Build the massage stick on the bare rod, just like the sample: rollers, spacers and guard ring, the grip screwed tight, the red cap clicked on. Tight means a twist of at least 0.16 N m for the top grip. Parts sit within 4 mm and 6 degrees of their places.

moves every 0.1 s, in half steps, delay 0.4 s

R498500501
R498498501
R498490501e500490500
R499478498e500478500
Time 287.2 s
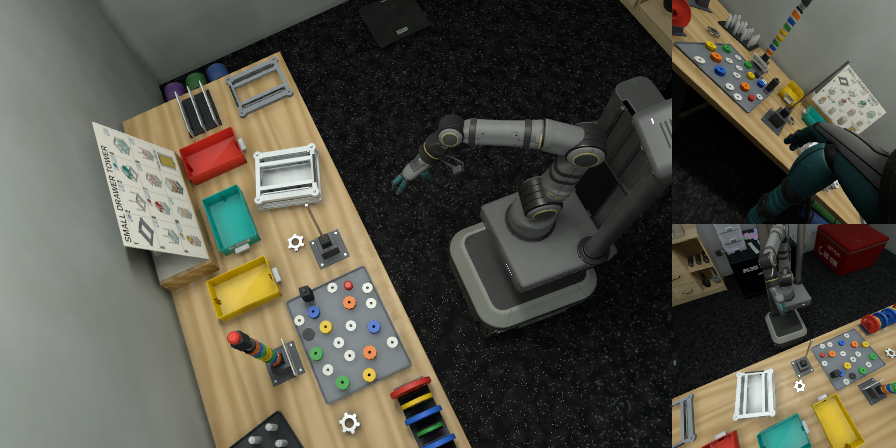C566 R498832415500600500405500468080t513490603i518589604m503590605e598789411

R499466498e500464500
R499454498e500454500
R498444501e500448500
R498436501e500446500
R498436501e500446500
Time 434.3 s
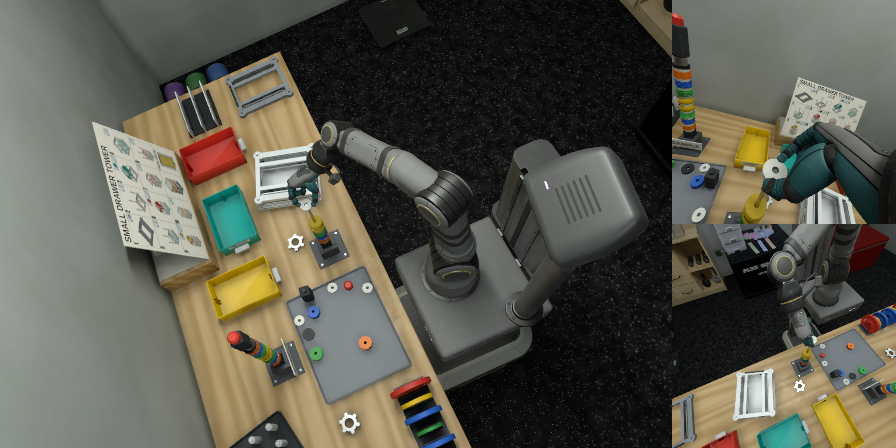C566 R429794388497591459400498502015t514518605i513556605m505537556e510732356

R499582498
R497584500
R498574501e447514498
R500560500
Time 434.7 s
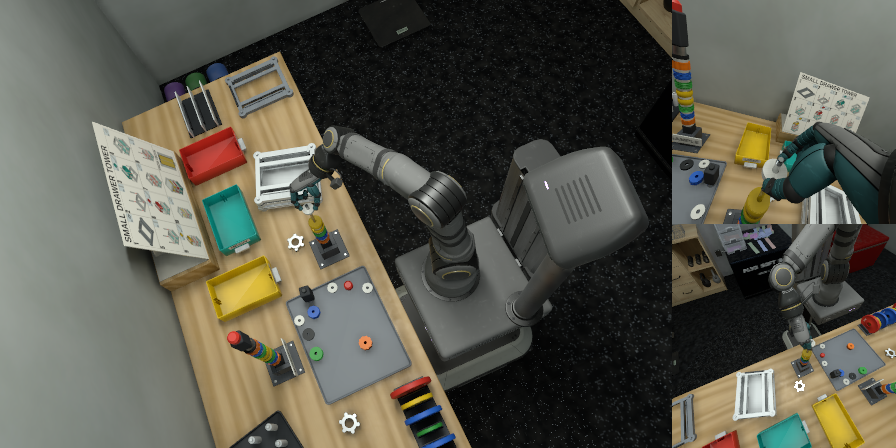C566 R429801388497591459400498502015t514518605i513556605m505537556e507732356

R500540500
R500526500
hold
hold
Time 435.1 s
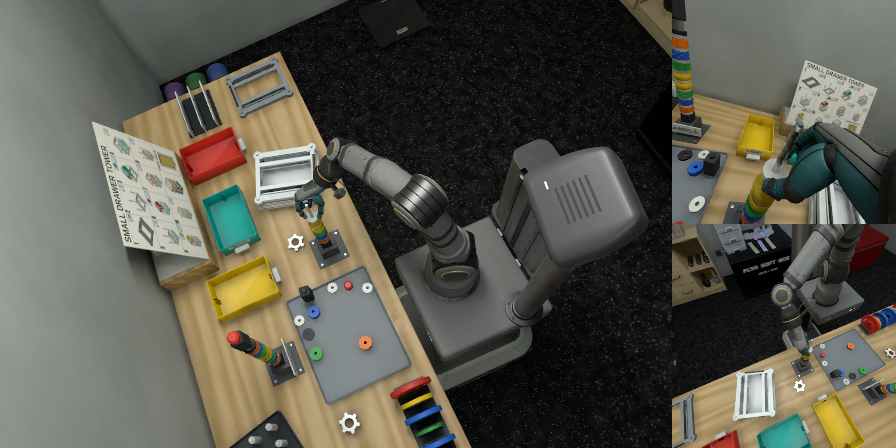C566 R429813388497591459400498502015t514518605i513556605m505537556e499734357

hold
hold
Rt500502500i500497500
R498498501t499500500i500499500
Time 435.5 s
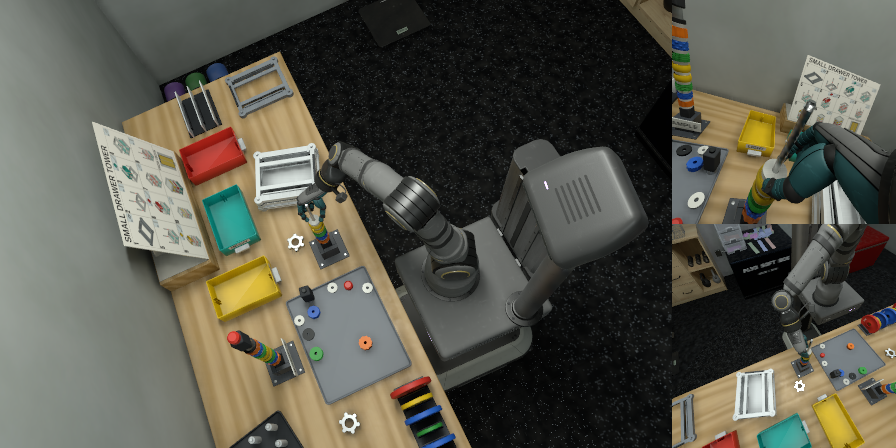C566 R429819388497591459400498502015t514518605i513556605m505537556e495735357

R498496514t500499500i500501500
R498494528t500498500i500502500
R495488545t500498500i500502500
R489480551t500497500i500505500
R480474541500498500500t500492500i500510500m500500502
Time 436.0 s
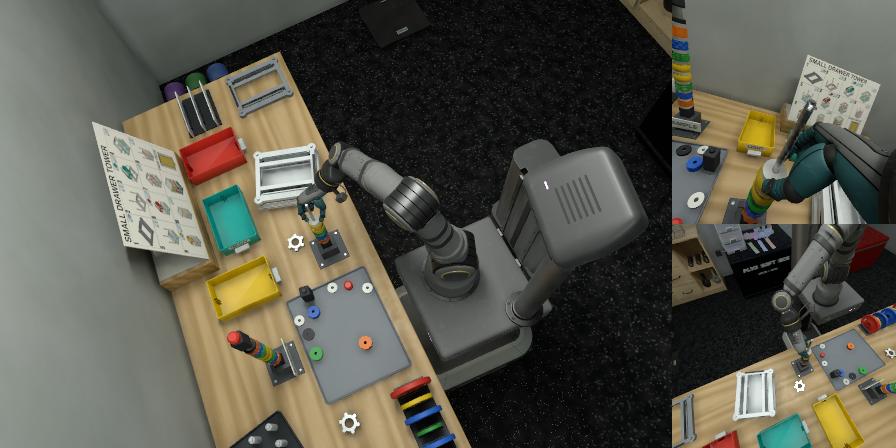C566 R429819388497591460400498502017t513517605i513556606m505537556e494735357

R469472522502496499500t500494500i500510500
R451468493503494500500m500500504
R437464466504494499500t500499500m500500504
R429462433504492499500
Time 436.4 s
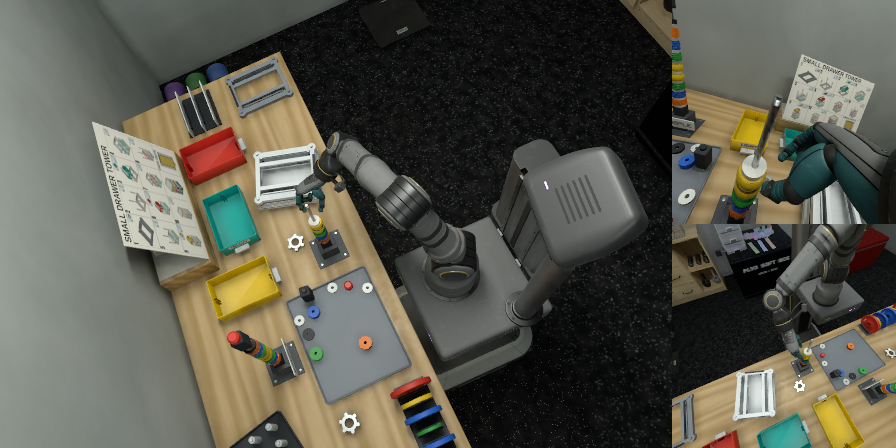C566 R428817395497591460400498502020t513515605i513559606m505537557e491737358

R426466408504492499500
R435474389503492500500
R445486380500494500500
R461502371497494500500
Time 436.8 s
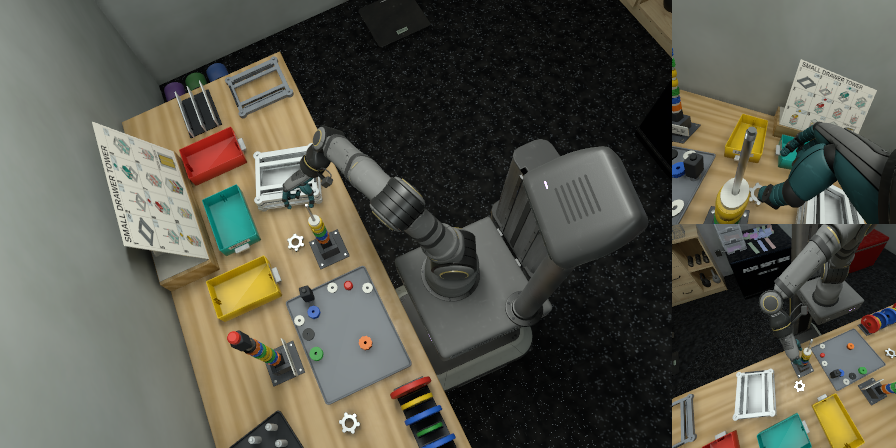C566 R420811394499592461400499499030t513510605i513569606m505537561e488738358

R475516369494496499500
R489532372490496500500
R499546376487498499500
R508560382484498499500
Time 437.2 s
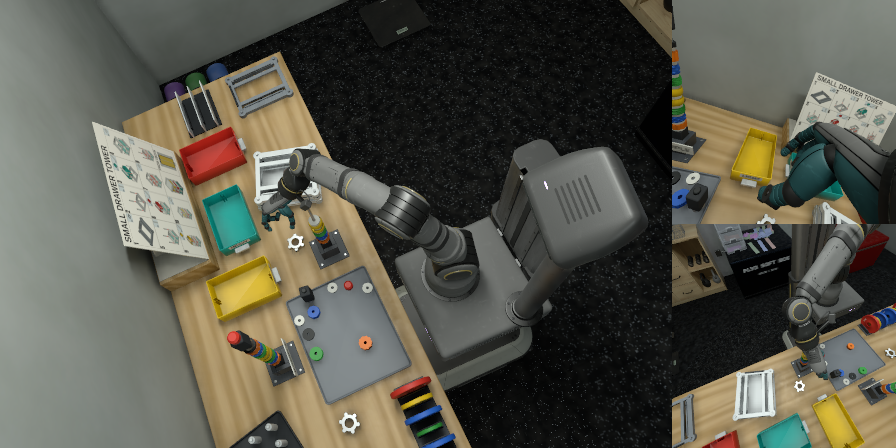C566 R409807376501593462400499494031t513510605i513569606m505537562e490737353

R517570388483500497500
R523578394481500497500e483510475
R527584398481500497500e473514472
R530590403481500497500
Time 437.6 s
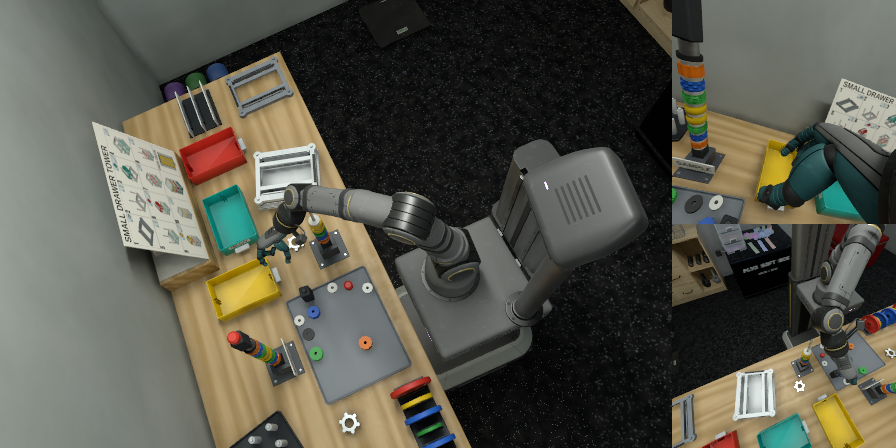C566 R407812357503591458400499492031t513510605i513569606m505537562e493735349

R532594409479502498500
R534598413479502498500
R535600417480502499500
R536604422480502499500
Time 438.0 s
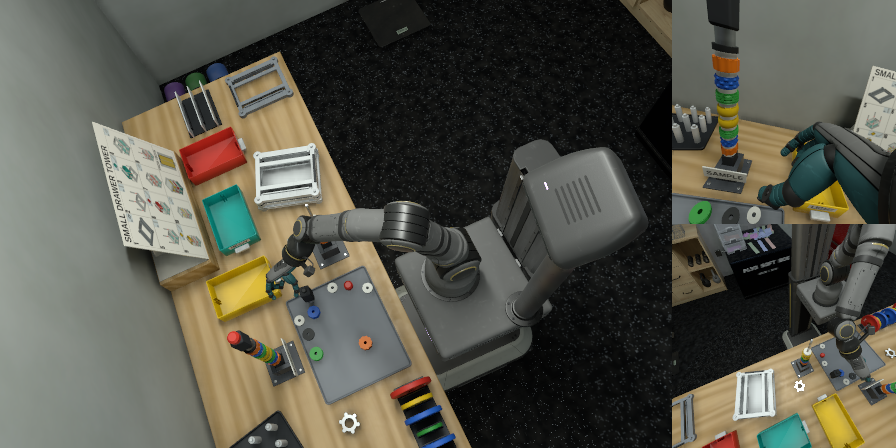C566 R410824338504586449400500492031t513510605i513569606m505537562e491737346

R533608428480502499500
R528608439483502500500
R523606452487502499500
R517594469
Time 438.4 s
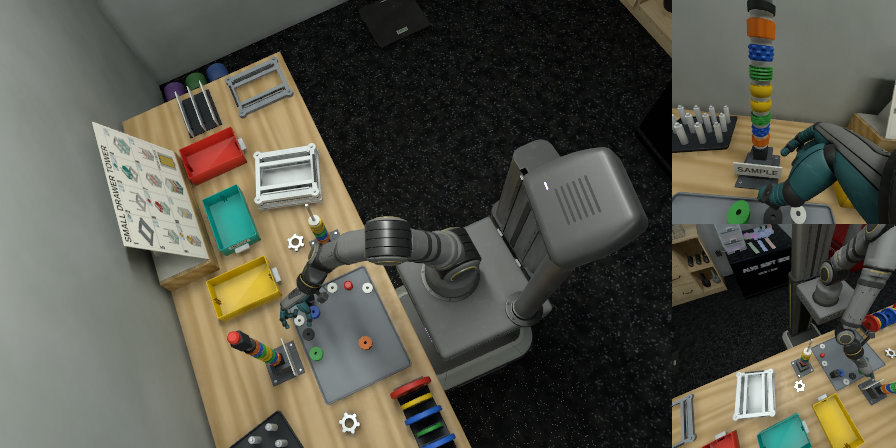C566 R415841322505579439400500492031t513510605i513569606m505537562e482742341

R510580483494500499500
R505558494
R502538499
R500520500
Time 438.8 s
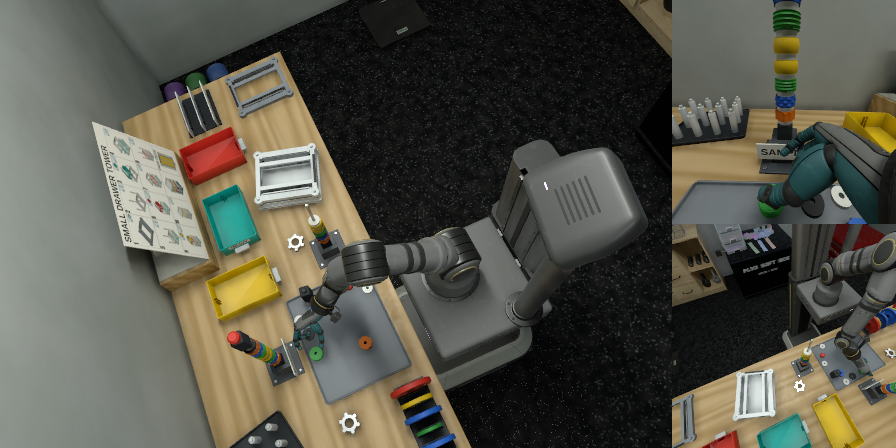C566 R420861310505572431400500493031t513510605i513569606m505537562e470754334

hold
hold
hold
R497504502
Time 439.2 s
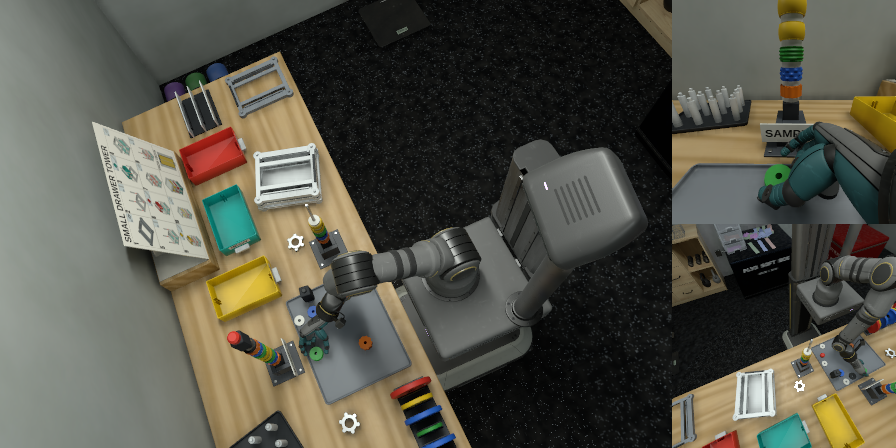C566 R421870308505571429400500493031t513510605i513569606m505537562e463764332

R494510502
R494516502
R496520501
R498518501
R498514501
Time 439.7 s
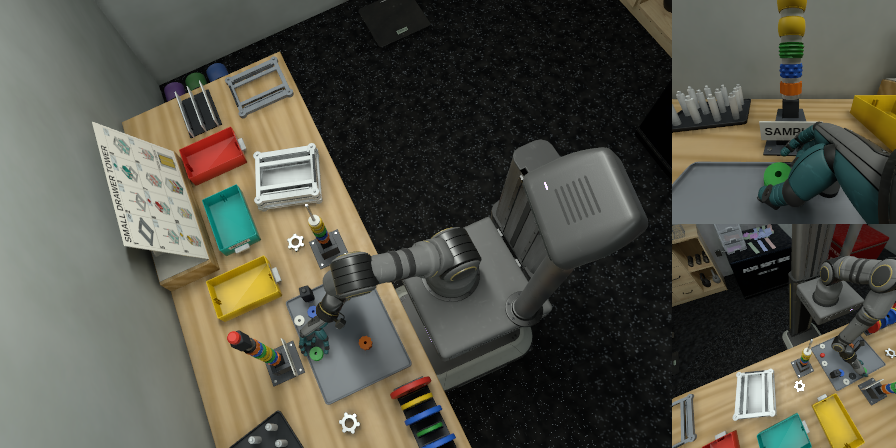C566 R421871308505571429400500493031t513510605i513569606m505537562e462765332

hold
hold
hold
Rt500503500i500498500
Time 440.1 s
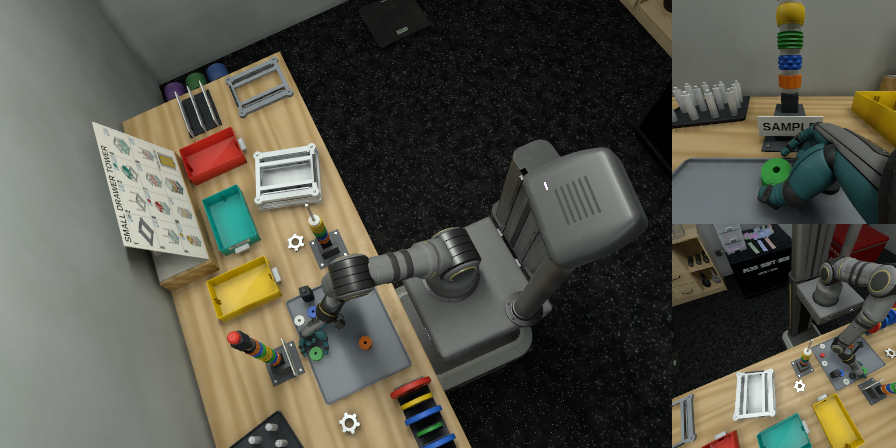C566 R420875308505571429400500493031t513510605i513569606m505537562e461768331

Rt500505500i500493500
Rt500505500i500495500
Rt499505500i500499500
Rt499504500
Rt500504500
Rt500501499i500497499
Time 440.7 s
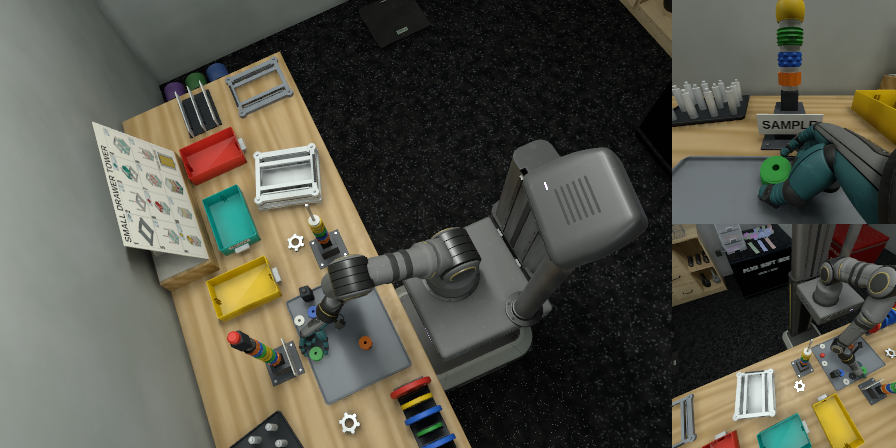C566 R420875308505571429400500493028t513512605i513567606m505537562e460769331

Rt500504499i500493499m500500499
Rt501508498i501489498m500500497
Rt501507499
Rt500507499i501489499m500500497
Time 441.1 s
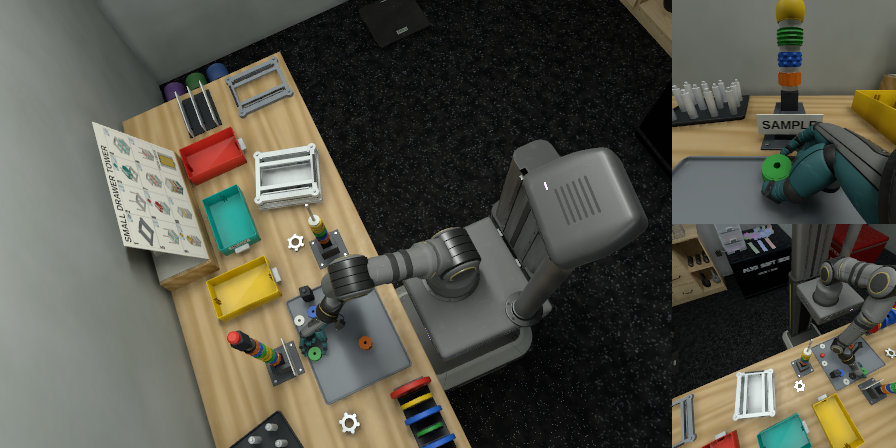C566 R420875308505571429400500493023t513516605i513567606m505537562e460769331

Rt500506499i500492499m500500497
Rt500503500i500497500
Rm500500497
hold
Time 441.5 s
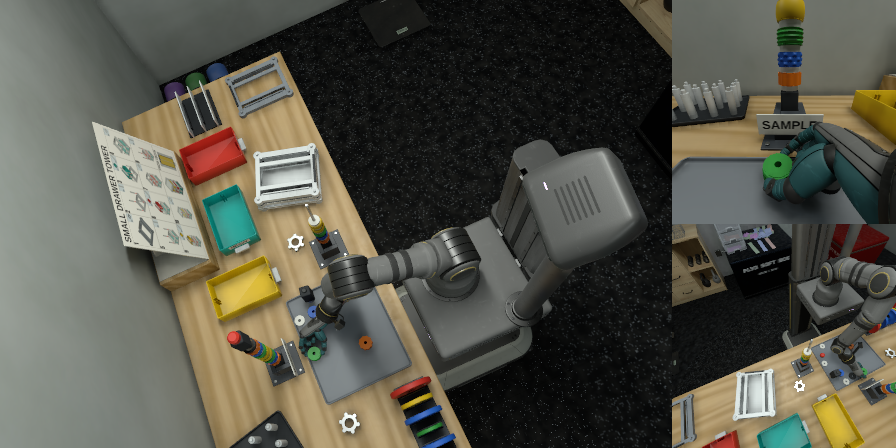C566 R420875308505571429400500493019t513519604i513565605m505537559e460769331

Rt501506499i501495500
hold
R500492500
R500476500
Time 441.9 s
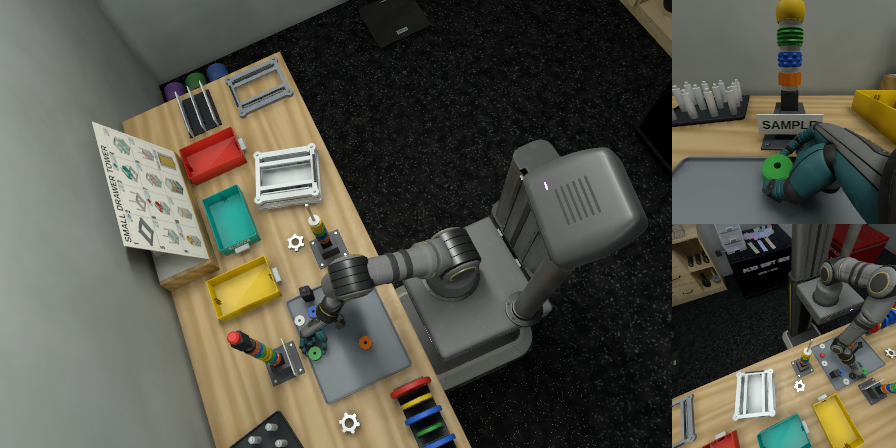C566 R420875308505571429400500493020t512518604i513564605m505537557e460769331

R500452503
R499424508
R495400518
R493382529
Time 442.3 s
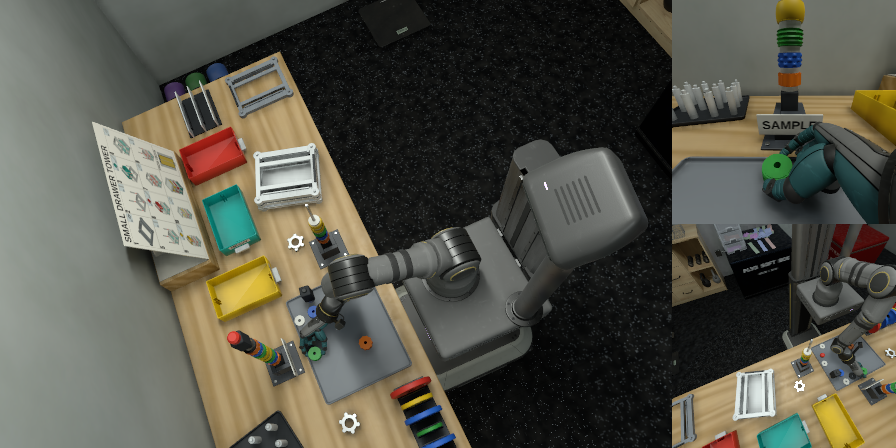C566 R420875308505571429400500493020t513518604i513565606m505537555e461769331

R491374540t501507499i500492499
R488370550500498500500t501508499i500491499
R488372557t501509498i500490498m500500499
R487374562t501511498i501489498m500501498
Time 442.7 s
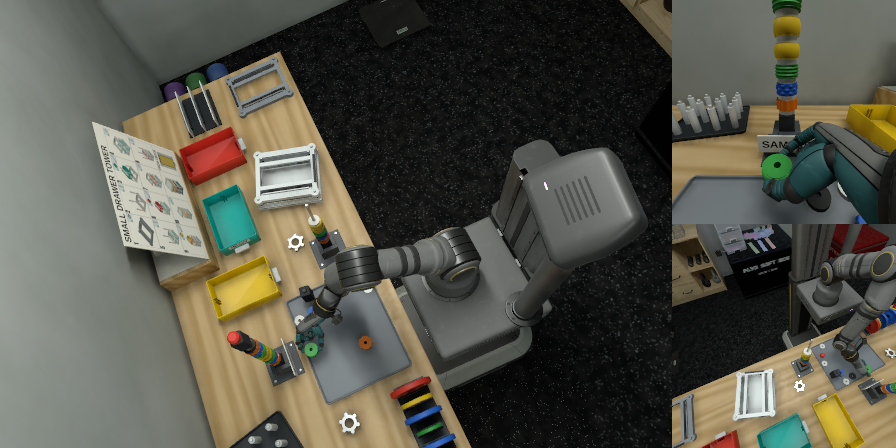C566 R420862310505571429400500493020t513518604i513565606m505537555e466759333

R488378567500498500500t501512498i501488498
R488380574500496500500t501513497
R490384580
R492388586
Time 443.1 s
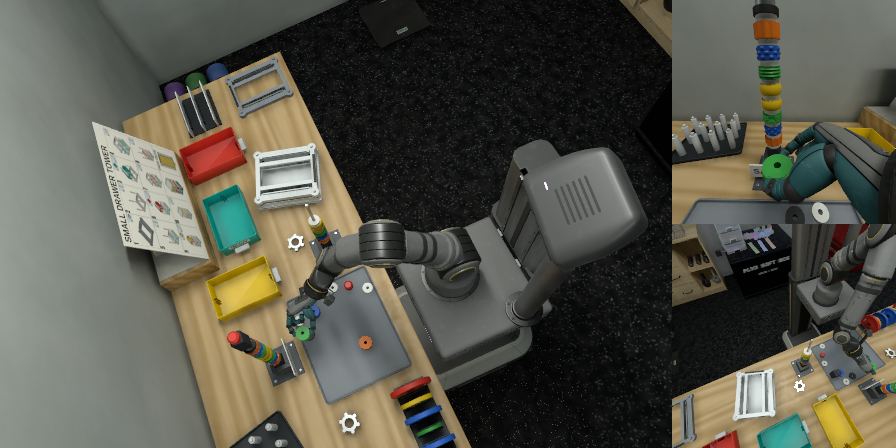C566 R418840318505571430400500493019t513518604i512564605m505537554e479744340

R492394591499496498500t501512497
R494400599
R497408604
R503414610
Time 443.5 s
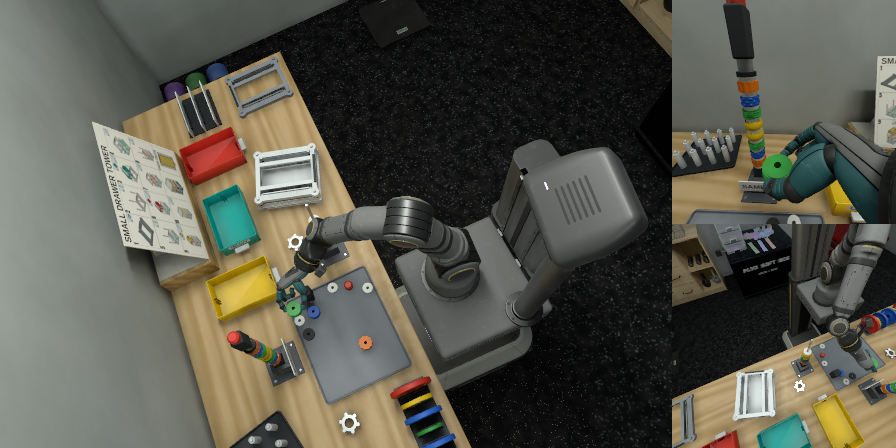C566 R417820331506571430400500491019t513519604i512564605m505538553e492736348

R510420612
R515424616500502500500
R523430618500504500500
R531434618500508500500
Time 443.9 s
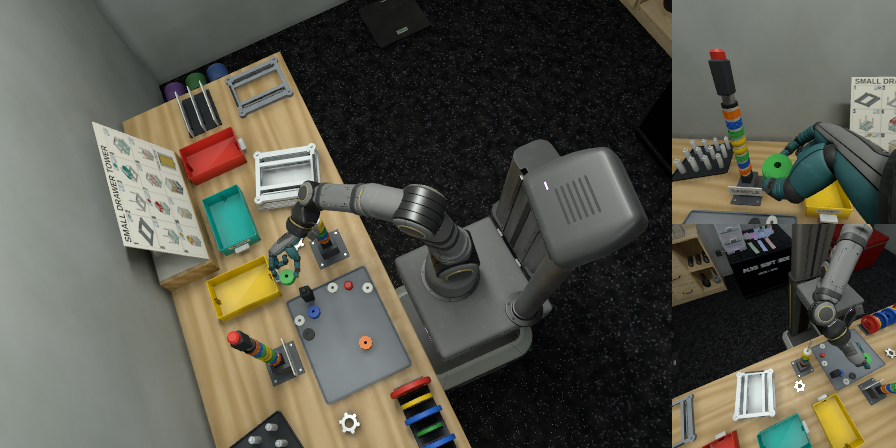C566 R416803348507571429401500490019t513519604i512564605m505538553e498734352

R538442610500510500500
R541452598500512500500
R540468582500512500500
R535484564500512500500
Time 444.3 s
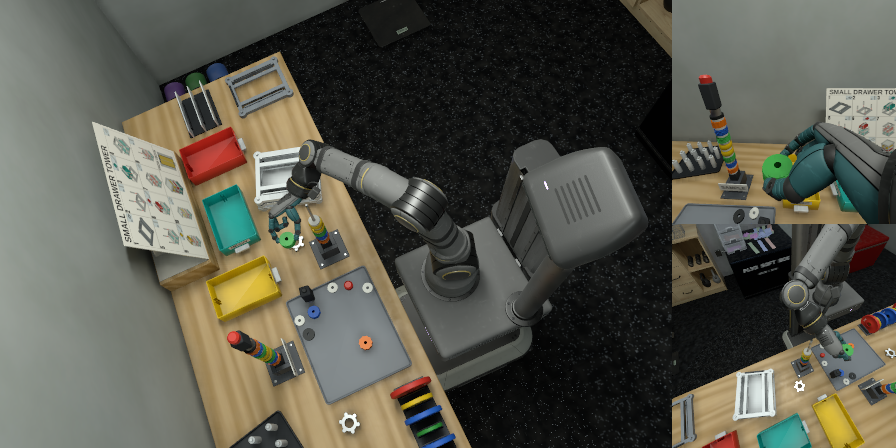C566 R420790367506571429400500491019t513519604i512564605m505538553e498734355

R525506543t500508499i501491499
R517528527499506498500t500504499i501494499
R509538513m500499501
R503536505t500505499m500499502
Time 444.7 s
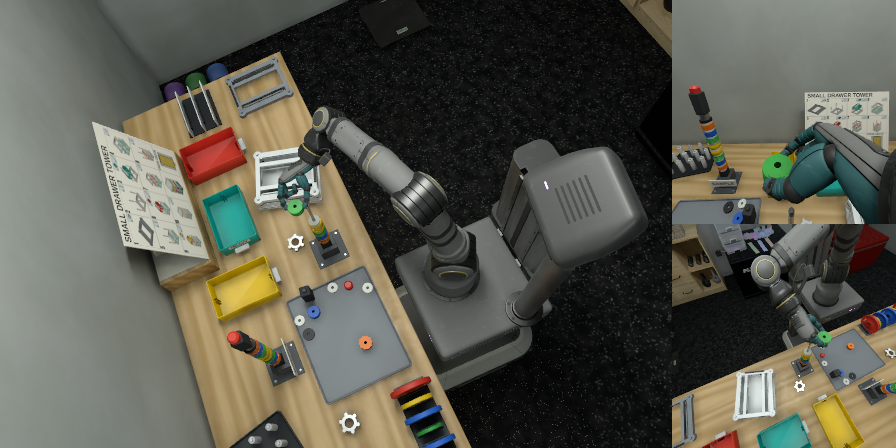C566 R427782384501571429400500499019t513519604i512564605m505538553e498734358

R501526502t500506499
hold
hold
hold
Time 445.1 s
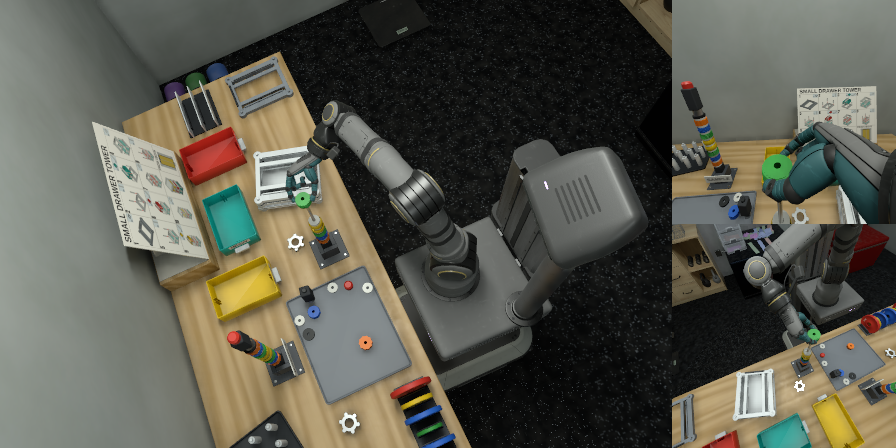C566 R430786388499570429400500502020t513518604i513564605m505538554e497735360

hold
R497500500
R497502500e494500495
R497508500
R499512498
R499518498
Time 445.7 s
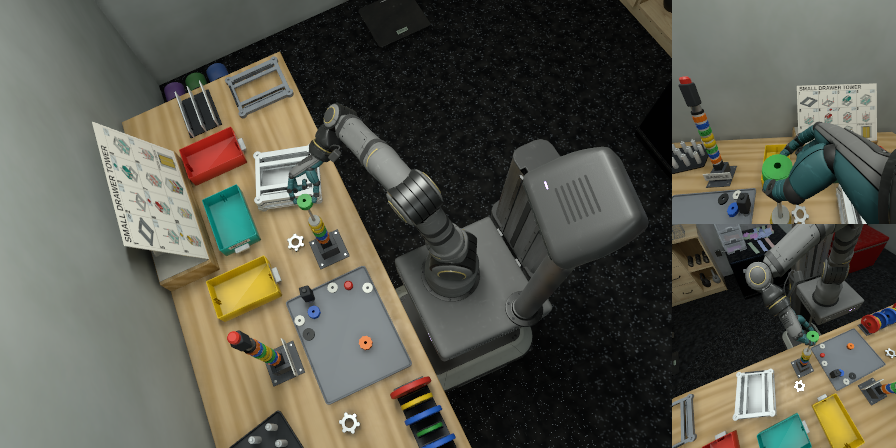C566 R430789388499570429400500502020t512518604i513564605m505537555e496735360

R499522498
R499532498
R497540500
R498554501
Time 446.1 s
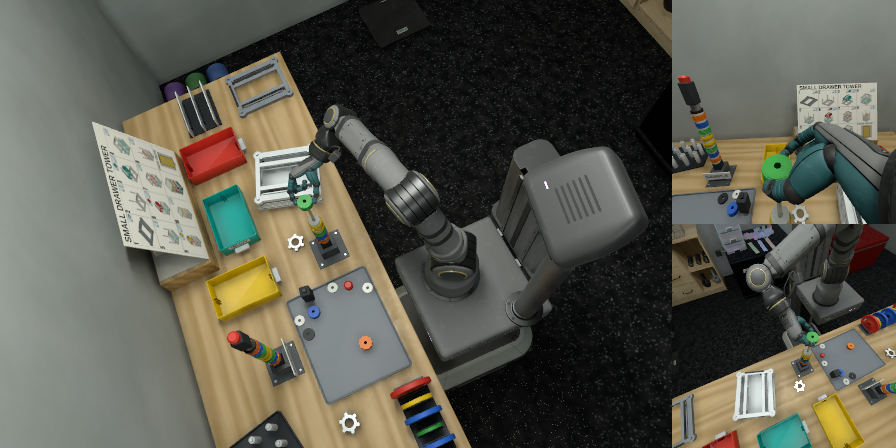C566 R430790388499570429400500502020t512518604i513564605m505537555e495735360

R498566501
R500576500
R499578498
R500570500t501508499
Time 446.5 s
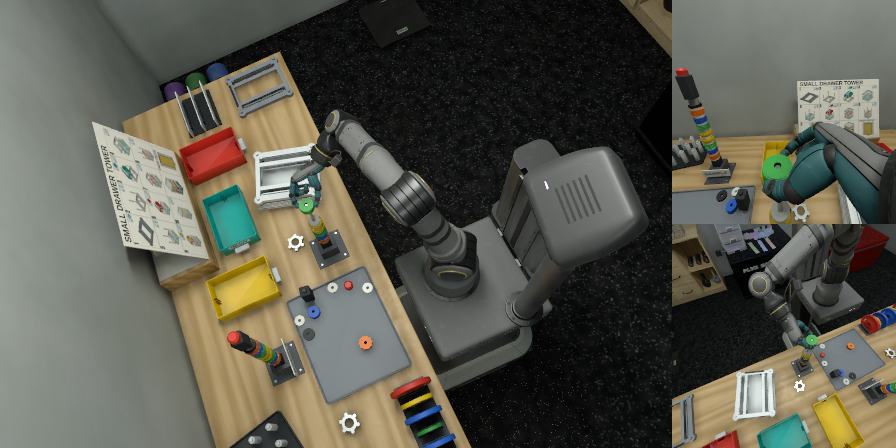C566 R430795388499570429400500502020t512518604i513564605m505537555e493736360

R500556500t502509498i501493499
R500540500503500500500t502508499i501494499m500500499
R500524500t501506499i500495499
R499512498m500501500
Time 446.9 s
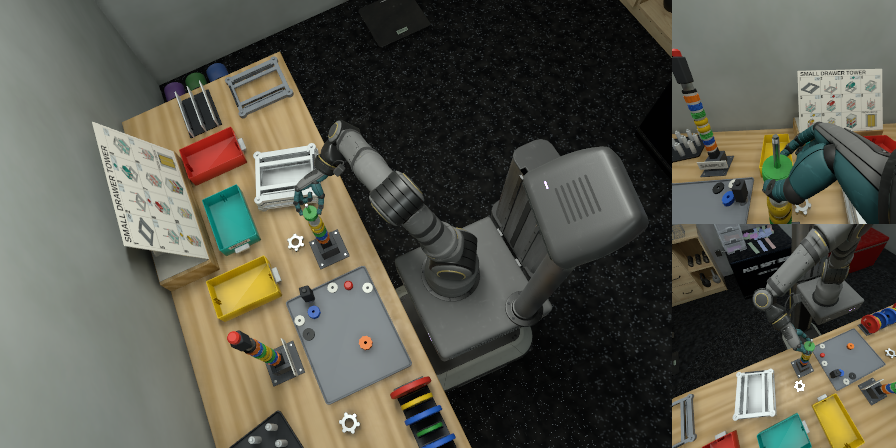C566 R430808388499570429400500502020t512518604i513564605m505537555e488739362

R499504498t500505499m500500501
Ri501494500
hold
hold
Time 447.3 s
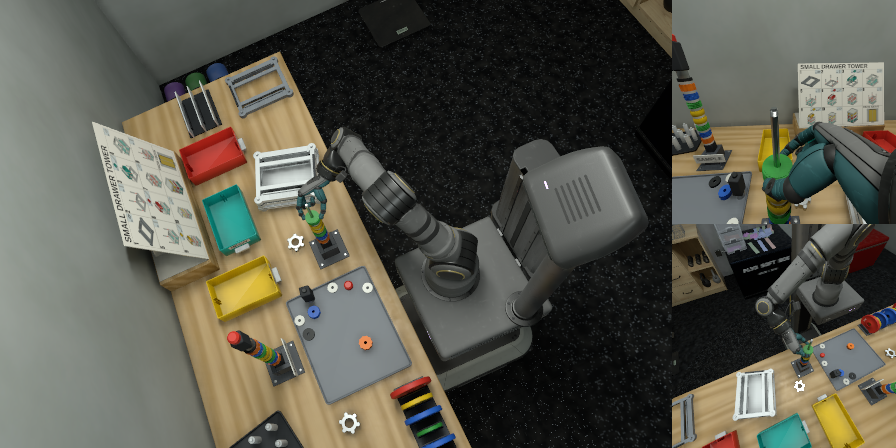C566 R430815388499571430400500502020t513518604i513565605m505537554e484741363

hold
hold
Rt500504499i500496499
R500498503t500501500i500499500
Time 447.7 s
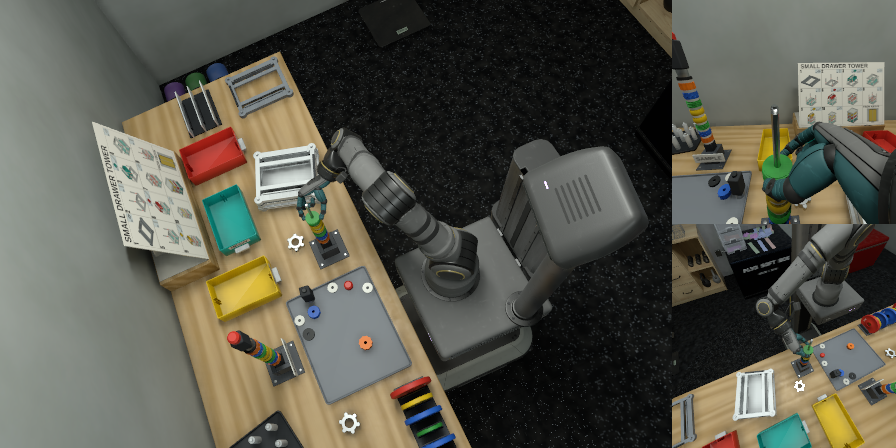C566 R430815388499571430400500502020t513518604i513565606m505537555e484741363

R499496516t500499500i500501500
R499492530t500499500i500501500
R498482546500496500500t500498500i500502500
R498474553502492499500t500497500i500503500
R497462541504486499500t500494500m500500503
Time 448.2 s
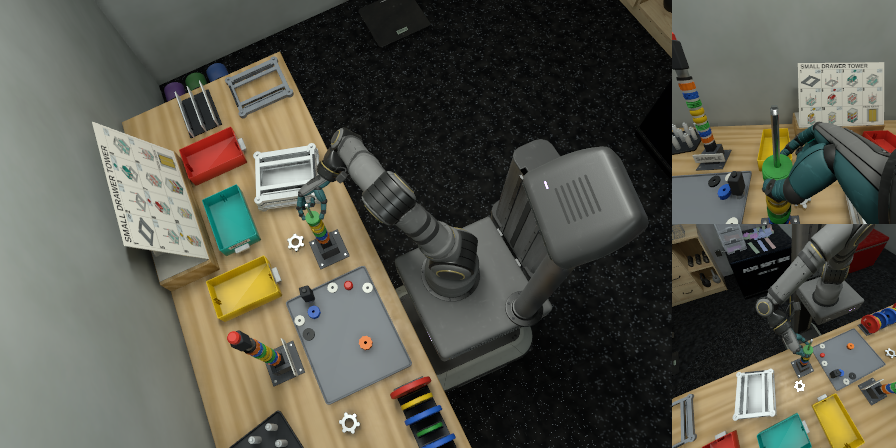C566 R430815389499571430400500502021t513518604i513565605m505537555e484741363

R494454523507478500500i500501500m500500505
R493442497510466500500m500500505e493504497
R493436476511456502500m500500504
R494436456512448504500
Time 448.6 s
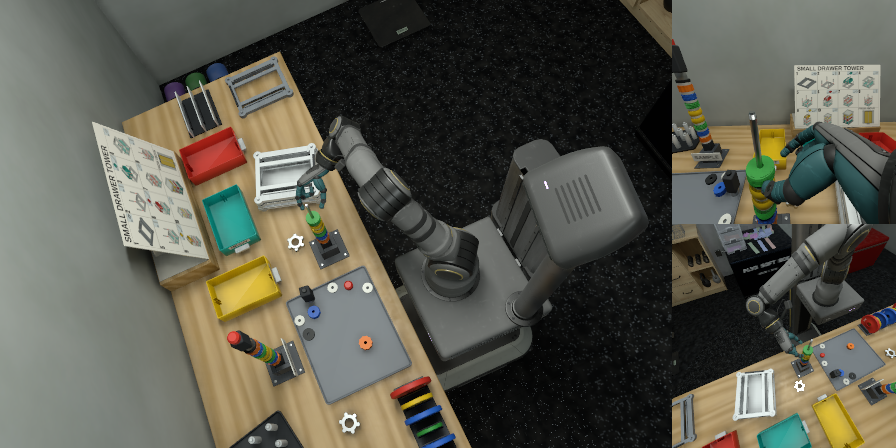C566 R430812396501571430400500499024t513515604i513568606m505537555e482744367

R496440445513442505500
R500452437513440505500m500500501
R502464433512438506500
R506478432510438508500
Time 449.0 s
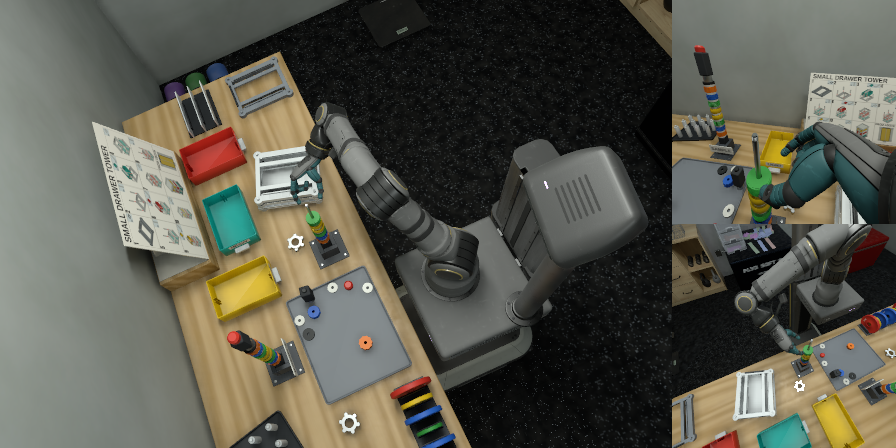C566 R429803396514575436402500479029t513511604i513568606m505537561e480745367

R508490431510438508500
R511502432507438507500
R512512430507438507500
R516524433505438507500
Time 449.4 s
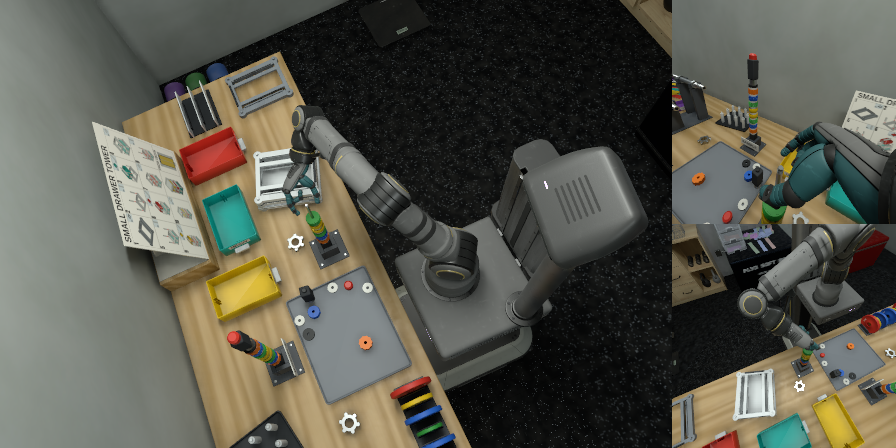C566 R430796387529580448413500451029t513511604i513568606m505537562e481743364

R518534434505438507500
R520546437502438506500
R522554441502438506500e488506469
R524562444502438506500
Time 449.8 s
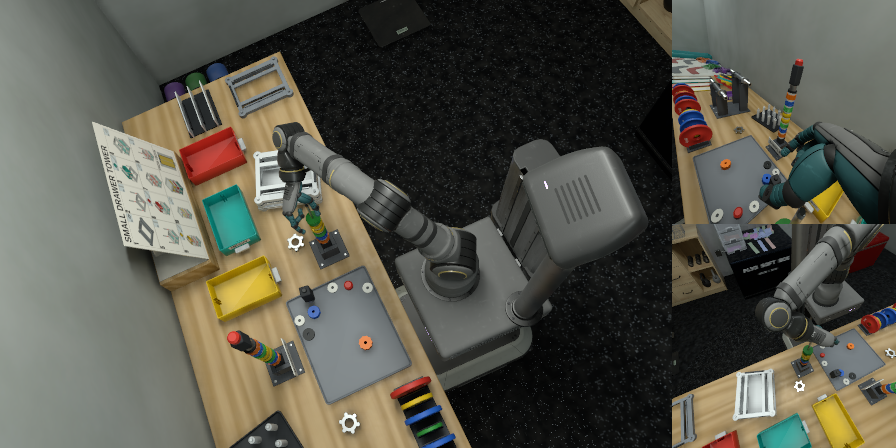C566 R432796375543585468440500420029t513511604i513568606m505537562e481742360

R527570447502438506500
R531580454501438504500
R535590459501438504500
R539602465499438506500
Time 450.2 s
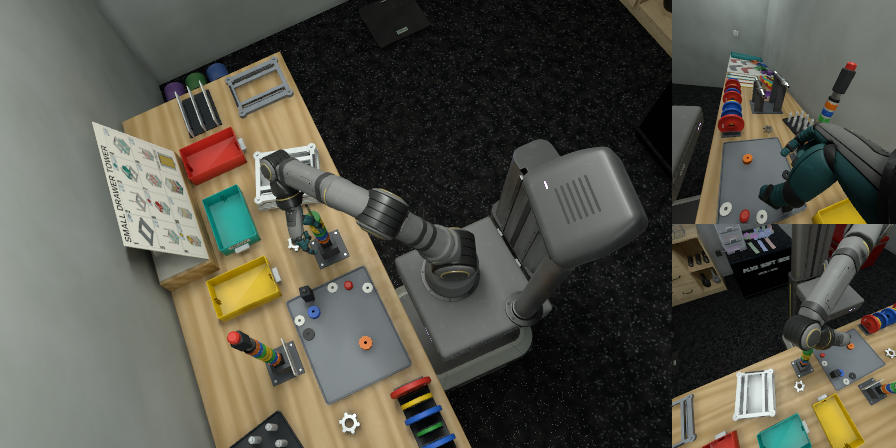C566 R436804365548587487473500404029t513511604i513568606m505537562e480743355

R544612472499438506500
R548620481499440506500
R550626487499444506500e469528470
R550628495497450507500e466534472
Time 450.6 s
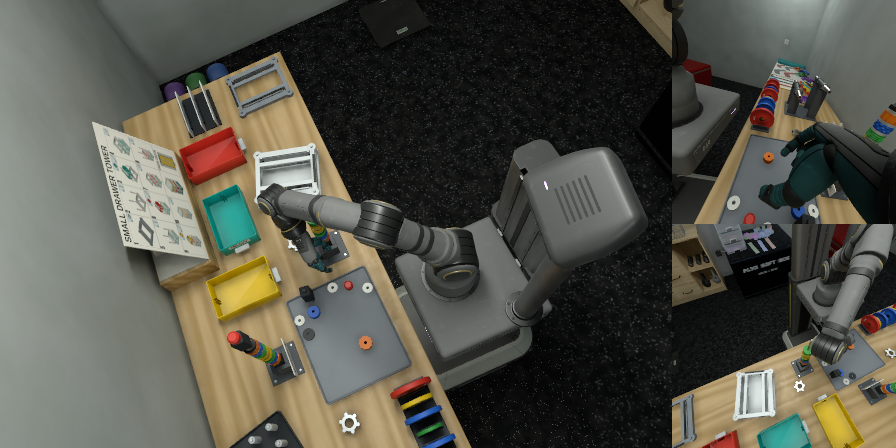C566 R441818357547588504509500400029t513511604i513568606m505537562e477744351

R546628500496456505500
R541624503498464504500
R532616504498472504500
R522602504498482504500
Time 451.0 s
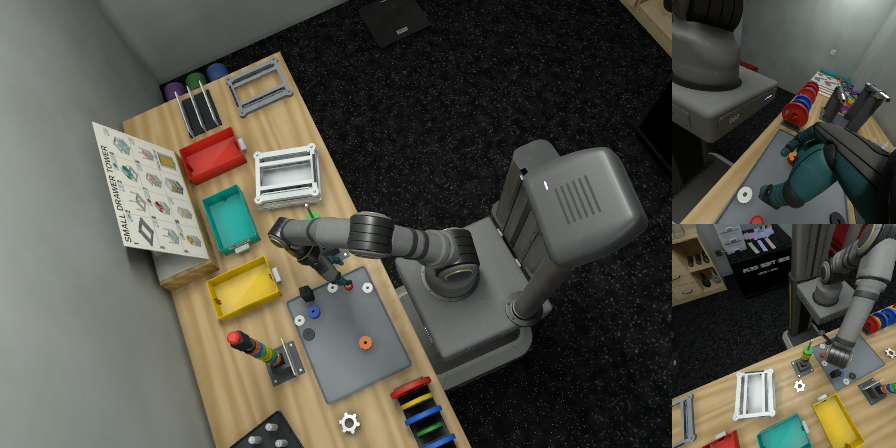C566 R449839354540590519542500409029t513511604i513568606m505537562e473748347

R512584504500490503500
R506560501
R503540500
hold
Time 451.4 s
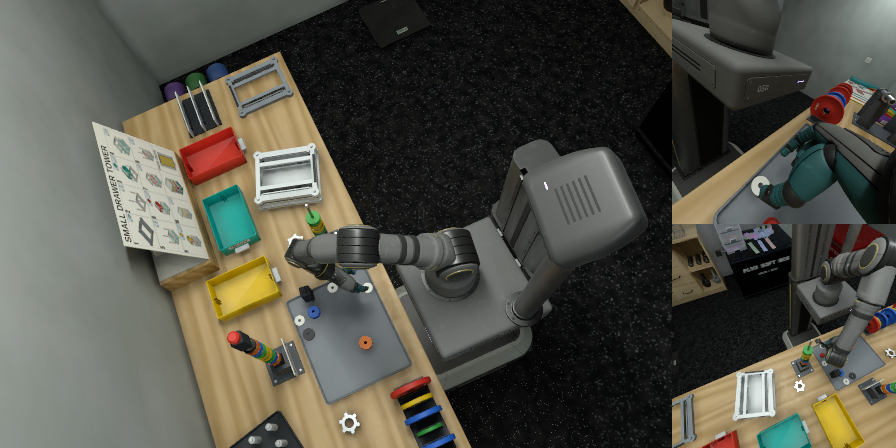C566 R455858355534591524559500419029t513511604i513568606m505537562e466756343

R500508500
hold
hold
R505508497t500503500i500497500
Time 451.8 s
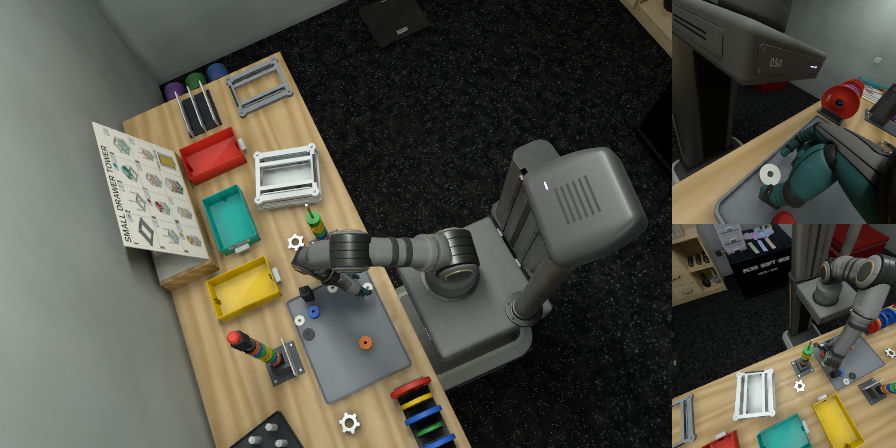C566 R457870355532591526562500422029t513511604i513568606m505537562e461763344

R509516496
R511526495t500508499i500493499m500500498
R508530497t500501500i500498500m500499500e488522494
R504528499m500500501
R502520499i500502500m500500501
